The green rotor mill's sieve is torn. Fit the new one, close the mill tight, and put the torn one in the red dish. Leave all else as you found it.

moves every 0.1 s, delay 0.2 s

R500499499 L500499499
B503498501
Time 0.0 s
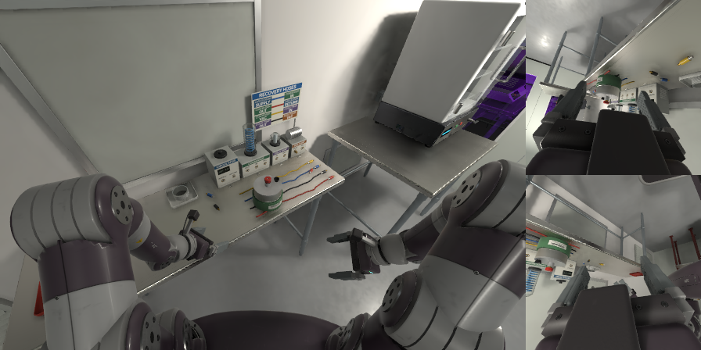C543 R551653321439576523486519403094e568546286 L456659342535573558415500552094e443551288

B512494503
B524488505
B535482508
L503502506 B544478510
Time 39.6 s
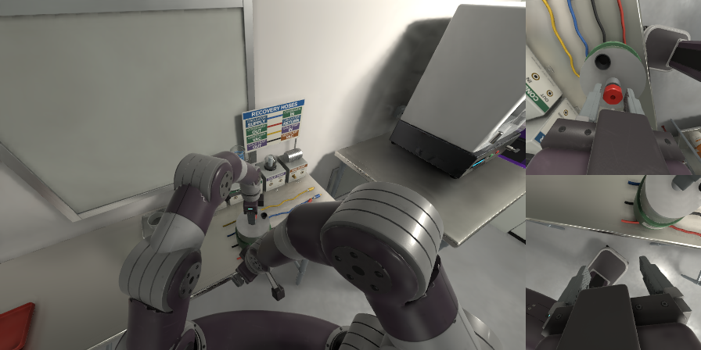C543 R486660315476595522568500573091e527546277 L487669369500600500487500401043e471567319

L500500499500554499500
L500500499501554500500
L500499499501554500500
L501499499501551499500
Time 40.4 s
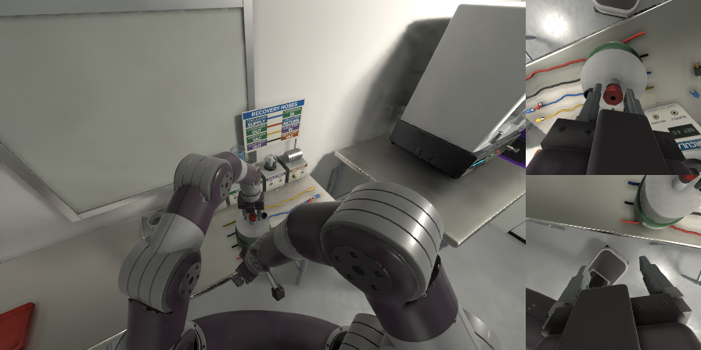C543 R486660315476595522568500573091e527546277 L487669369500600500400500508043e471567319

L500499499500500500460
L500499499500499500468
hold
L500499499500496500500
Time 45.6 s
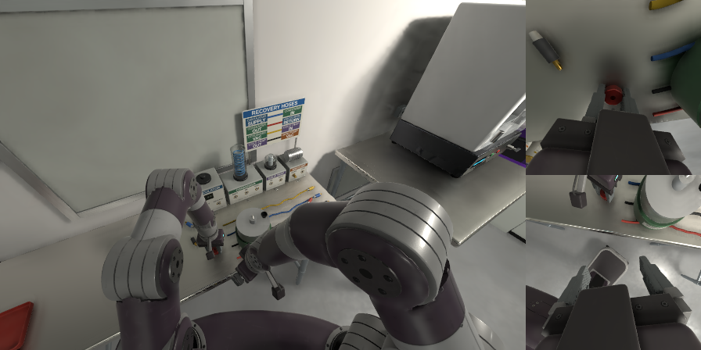C543 R487658315476595522568500573091e528545276 L448704350500600500600500505031e449581326

hold
L500500499500500500518
hold
hold
hold
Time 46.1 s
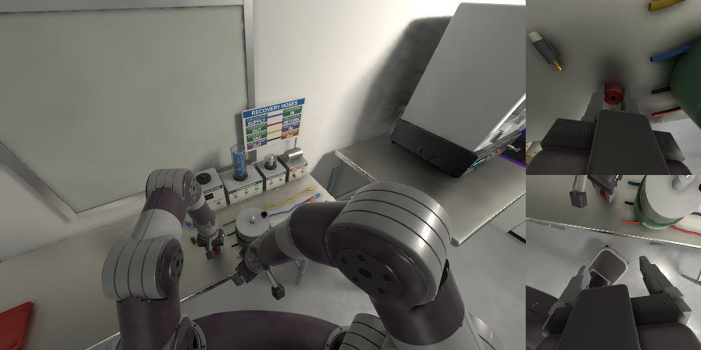C543 R486658315476595522568500573091e528546276 L448704351500600500600500505047e449581326

L501492499
L501481499
L501468499
L501455499
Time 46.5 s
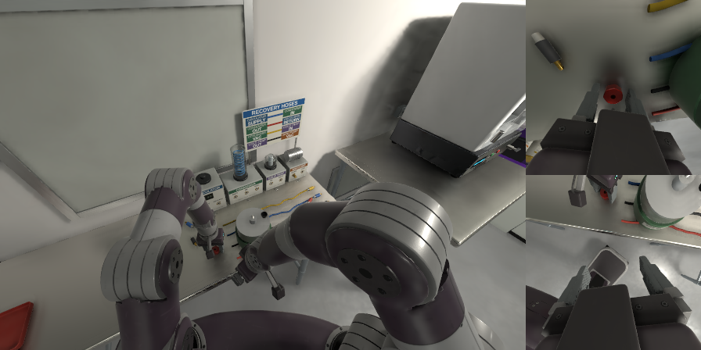C543 R487658315476595522568500573091e528546276 L448702351500600500600500505049e449580325

L501448498
L501446499
L505449501500502500500
L511455504502505499500
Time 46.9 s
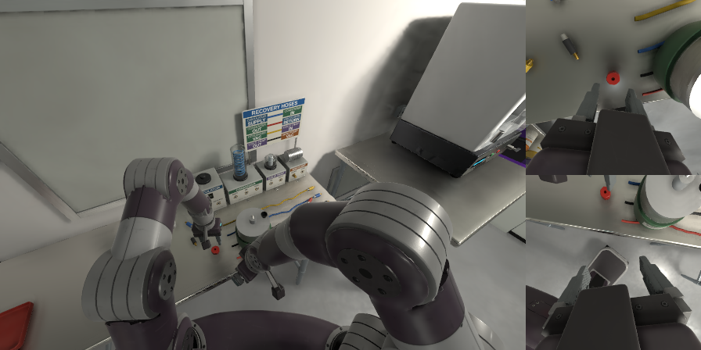C543 R486658315476595522568500573091e528545276 L448682350500600500600500505049e450567317

L520463509503509498500
L529472513505513497500
L538481518508516496497
L546488521510519496500
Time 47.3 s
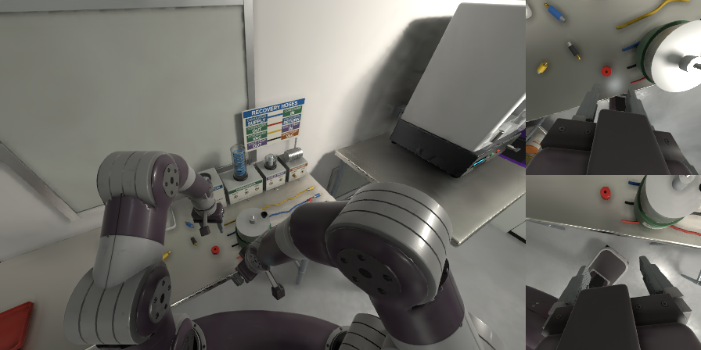C543 R487658315476595522568500573091e528546277 L454664354502600505600498495049e452555306

L550492523512520496500
L552493524513520496500
L547494521512517497500
L537497516510513498500
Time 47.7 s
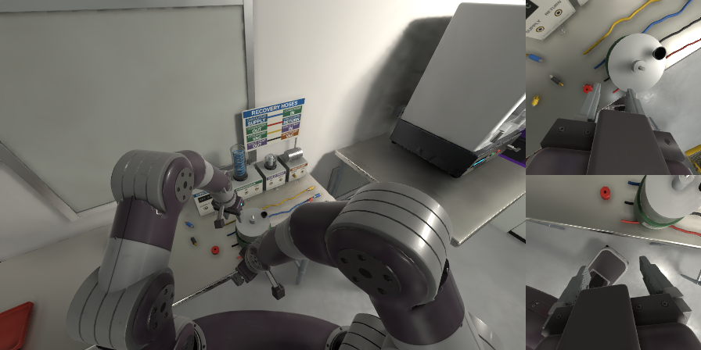C543 R487658315476595522568500573091e528546276 L474659363510598518594497467046e459554304

L524501510507509499497
L511504504
L503504501
L500502500501500499500
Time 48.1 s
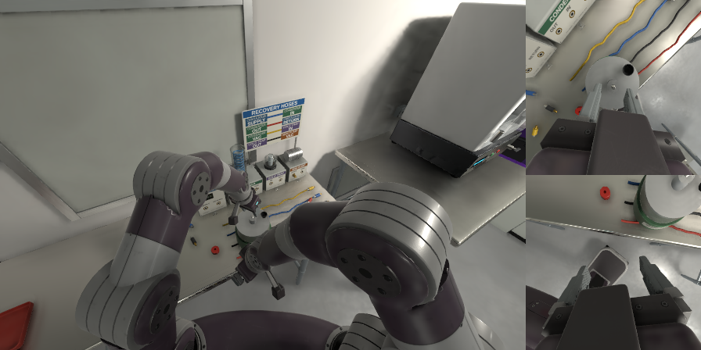C543 R486658315476595522568500573091e528546276 L487659370515595528587501451043e464556305

hold
hold
hold
hold
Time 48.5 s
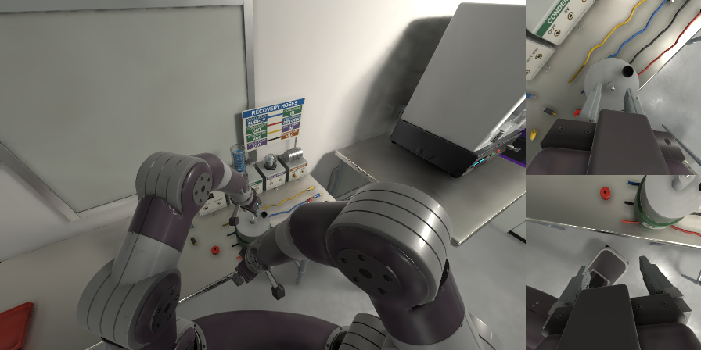C543 R486658315476595522568500573091e528546276 L487660370516595528587500451043e465556306

L501507499
L502515500
L501519500
L501520500
L500518499
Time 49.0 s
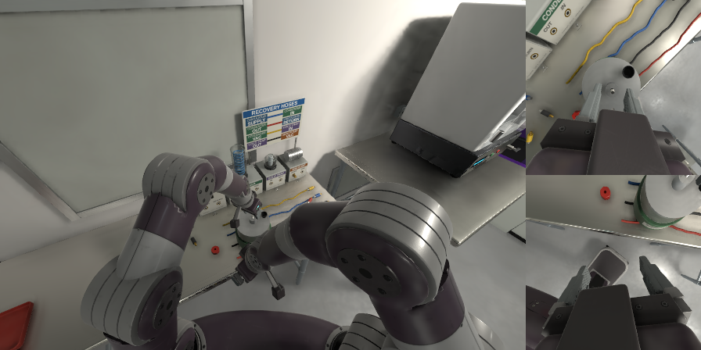C543 R486658315476595522568500573091e528546276 L488664370516595528587500451043e466558308

L500515499
L500510499
L500506498
L500502499
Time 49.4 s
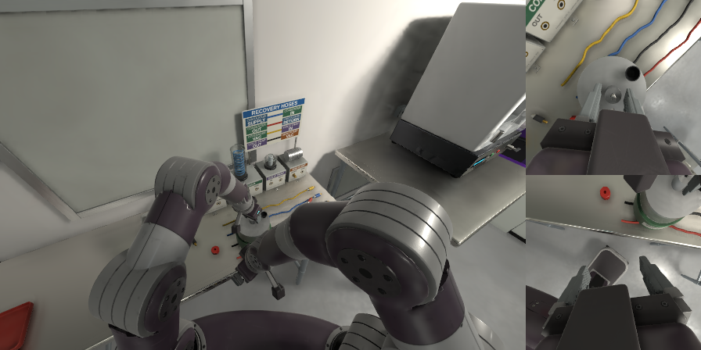C543 R486658315476595522568500573091e528545276 L488672370516595528587500451043e467563312

hold
hold
L500499499500500500460
L500499499500500500460
L500499499500500500466
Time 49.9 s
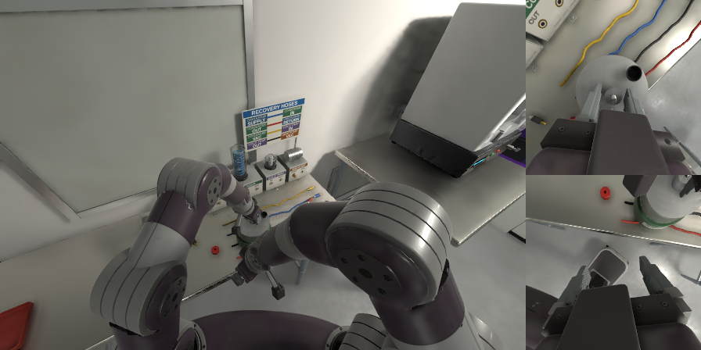C543 R486658315476595522568500573091e528546276 L488673370516595528587500451043e467564312

hold
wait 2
L500491498
L500482497
L500473497
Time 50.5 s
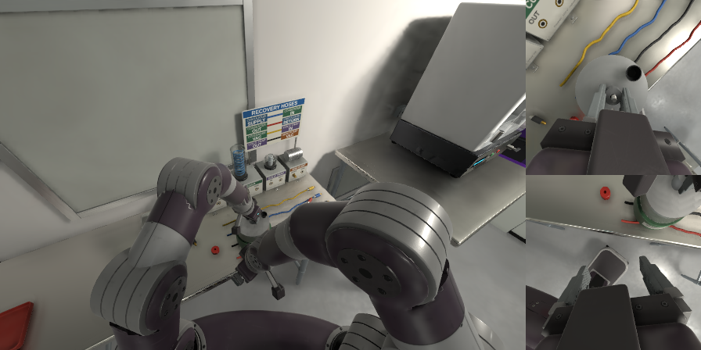C543 R486658315476595522568500573091e528546276 L488673370516595528587500451029e467564312

L499466497
L498464498
L495468497500499500500
L480478495500496500500
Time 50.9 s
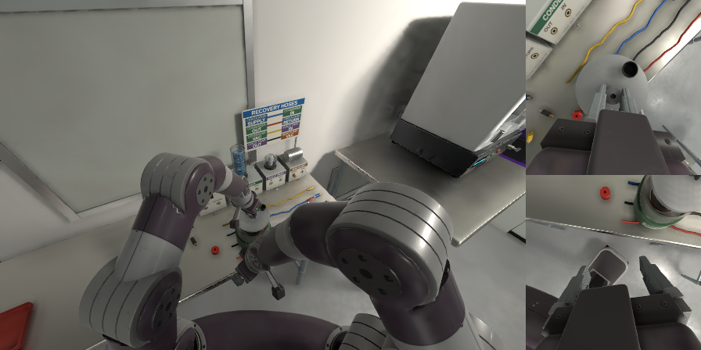C543 R486658315476595522568500573091e528545276 L487661370516595528587500451028e465558307

L463489492500492500500
L452496489500490500500
L448499487500489500500
L447500487500488501500
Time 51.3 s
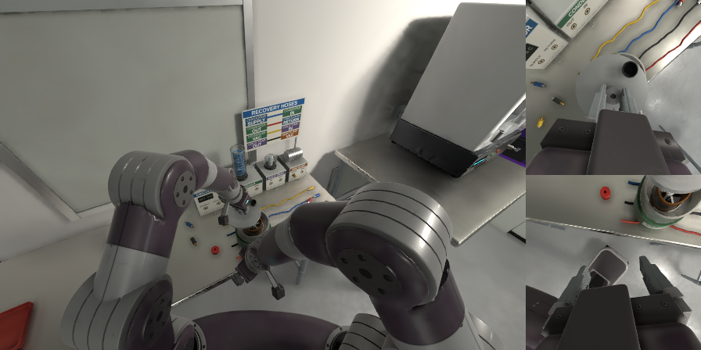C543 R486658315476595522568501573091e528546276 L476654367514595529591500458028e460552301

L448500487500487501500
L448500487500486501500
L447500487500486501500
L447500487500486501500
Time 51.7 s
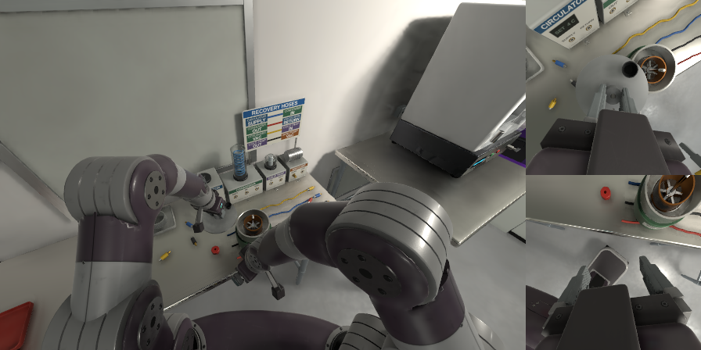C543 R486658315476595522568500573091e528546276 L453654362509595531597499475028e452550296

L447500486500485501500
L448500486500485501500
L448500487500485501500
L447500487500486501500
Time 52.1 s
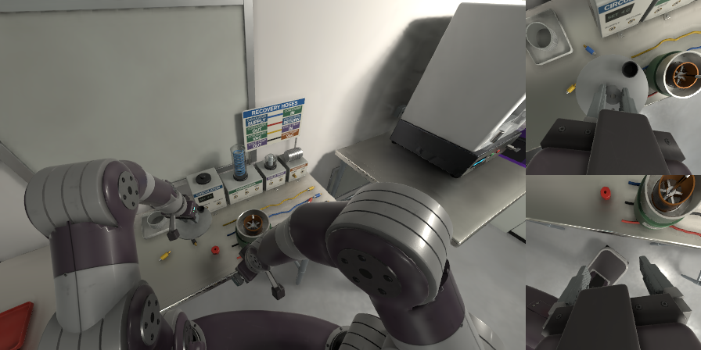C543 R487658315476595522568500573091e528546276 L430654356502595532600499496028e444549293

L447500487500486501500
L447500487500486501500
L447499486500486501500
L447499486500487501500
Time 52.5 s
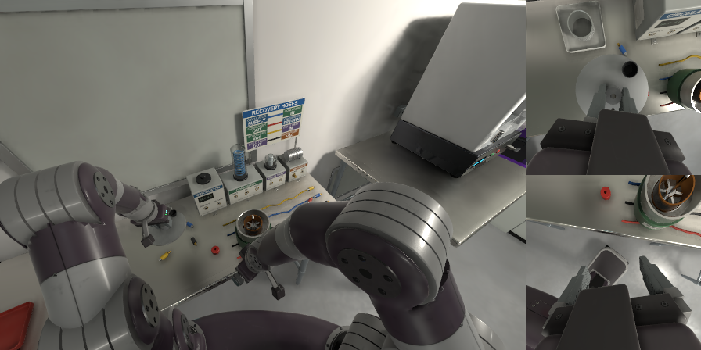C543 R487658315476595522568500573091e528546276 L407655351495595532598499517028e436550291

L448500487500488501500
L448500487500488501500
L450501487500489501500
L456507488501491502500
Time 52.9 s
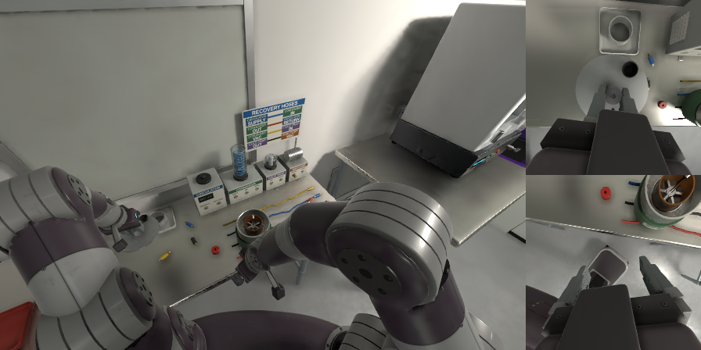C543 R487658315476595522568500573091e529546276 L384656345490595530594499535028e426553291

L464515490501493502500
L475525493500495501500
L485535496500496501500
L493544497
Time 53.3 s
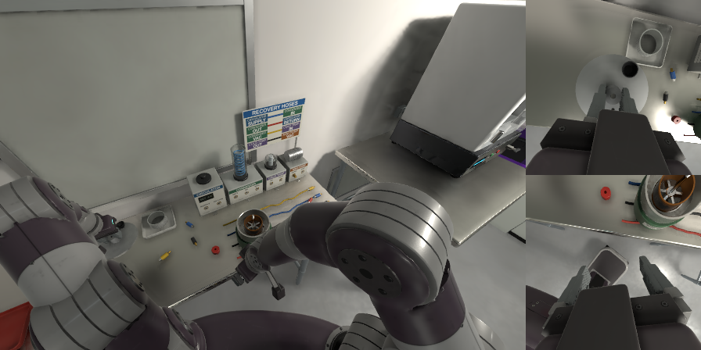C543 R487658315476595522568500573091e529545276 L366661340485595529589500546028e416558292

L498549498
L501550498
L502549498
L502538498
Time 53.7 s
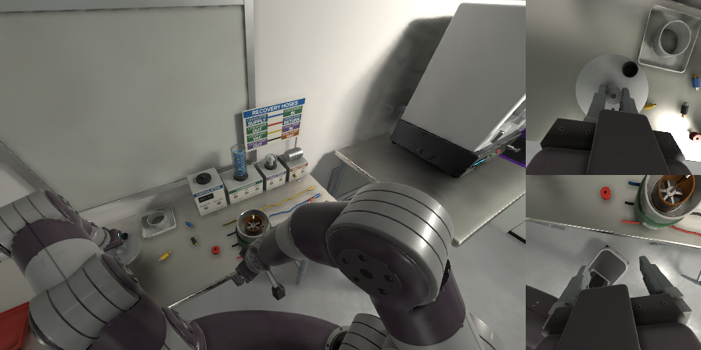C543 R487658315476595522568500573091e529545276 L363682340484595528587500549028e408570297

L502525498
L501514499
L501507499
L501502499
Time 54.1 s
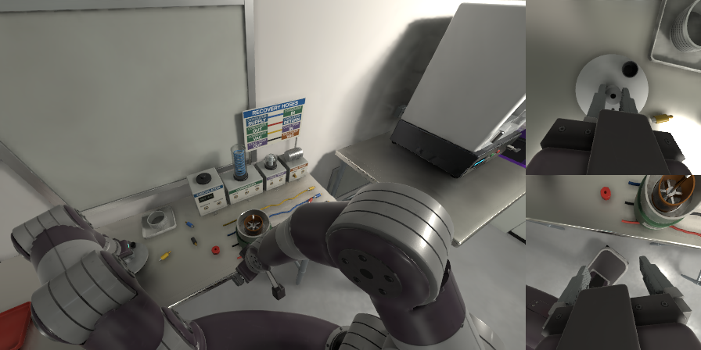C543 R487658315476595522568500573091e529545276 L363697340484595528587500549028e404584299

hold
L501499499500500500500
hold
hold
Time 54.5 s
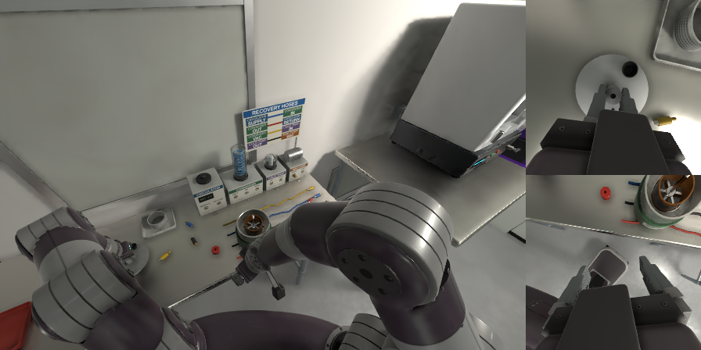C543 R487658315476595522568500573091e529545276 L363698340484595528587500549028e403586300

L501499499500500500516
hold
L501499500
hold
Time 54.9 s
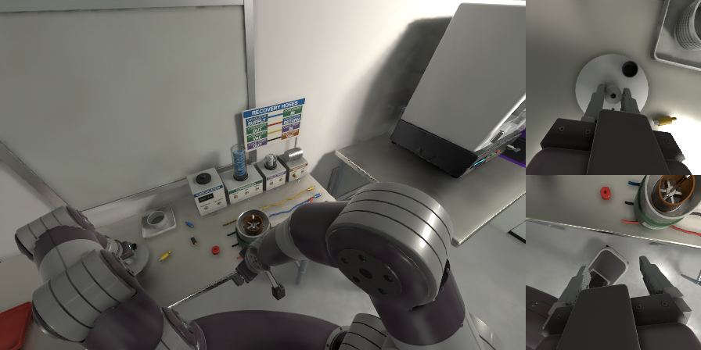C543 R487658315476595522568500573091e529546276 L363699340484595527587500549044e403586300

hold
hold
L501497499
L501487499
R501499501500501500500 L501475500
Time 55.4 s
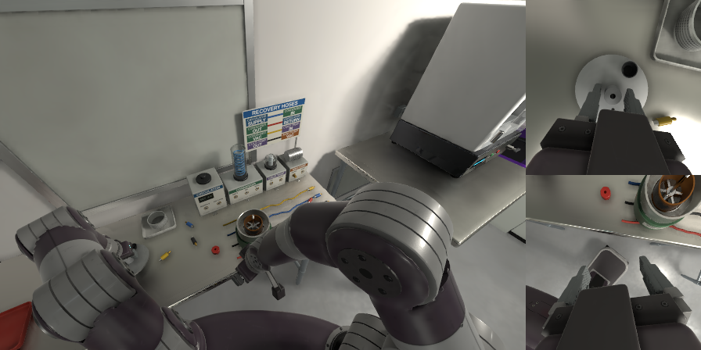C543 R487658315476595522568500573091e529545276 L363699340484595528587500549044e403586300

R501499509500503500500 L502463502
R502499520500505500500 L503458506500500500509
R501499535500508500500 L505464518
R501500545500510500500 L508476530500500499512
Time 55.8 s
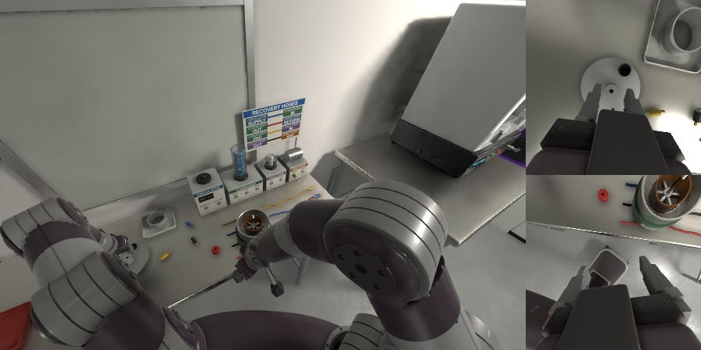C543 R487658318477595522570500571091e528546277 L363686341484595528587500549044e405578299

R501500551501510500500 L511488542
R501499552501510500500 L513496549500500500512
R502499551501509500500 L513498552
R502499550501508500500 L514498553501499500512
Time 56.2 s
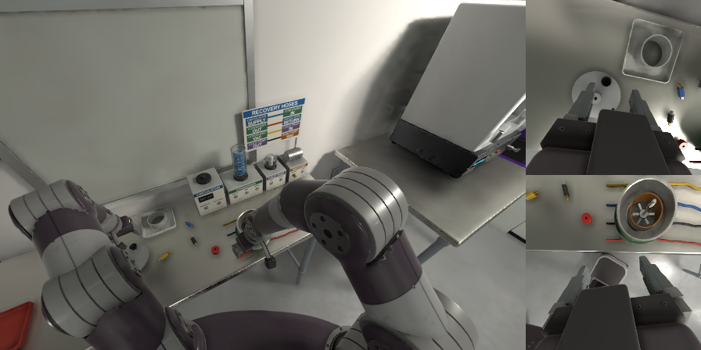C543 R487658338480595525579501561091e525549287 L367678355484595528587500549076e409572304

R502499549501508500500 L515498552501498500500
R501499548501507500500 L514499549501498500505
R501500538502505500500 L511504538501498500500
R501501525502503500500 L507509525
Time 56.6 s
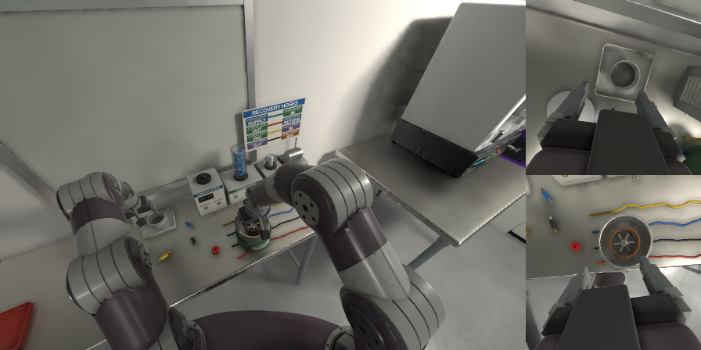C543 R487658360483595527586501551091e523555298 L372678378483595527586501551093e413579316

R501502512 L504509511
R501504503 L502506502
hold
L501500499
